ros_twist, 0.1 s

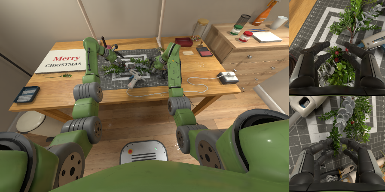R 684 -125 39, 40 35 -85, 92 -13 38, 19, tips 18 -19 145, 18 16 145, -18 26 145, -18 -16 145. L 763 111 70, 38 -55 -74, -91 -37 -19, 35, tips 18 25 147, 18 -25 147, -18 -25 147, -18 25 147. Camera 101 -6 581, 52 -5 -85, -9 -100 0

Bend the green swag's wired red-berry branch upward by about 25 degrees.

right_twist: {linear: {x: 0.000, y: 0.000, z: 0.010}, angular: {x: 0.00, y: 0.00, z: 0.00}}
right_gripper: {position: 0.018}
right_thumb: {thumb_x: 0.000, thumb_y: 0.000, thumb_z: 0.000}
right_index: {index_x: 0.000, index_y: 0.000, index_z: 0.000}
right_middle: {middle_x: 0.000, middle_y: 0.000, middle_z: 0.000}
right_ring: {ring_x: 0.000, ring_y: 0.000, ring_z: 0.000}
left_twist: {linear: {x: 0.000, y: 0.000, z: 0.000}, angular: {x: 0.00, y: 0.00, z: 0.00}}
left_gripper: {position: 0.024}
left_thumb: {thumb_x: 0.000, thumb_y: 0.000, thumb_z: 0.000}
left_index: {index_x: 0.000, index_y: 0.000, index_z: 0.000}
left_middle: {middle_x: 0.000, middle_y: 0.000, middle_z: 0.000}
left_ring: {ring_x: 0.000, ring_y: 0.000, ring_z: 0.000}
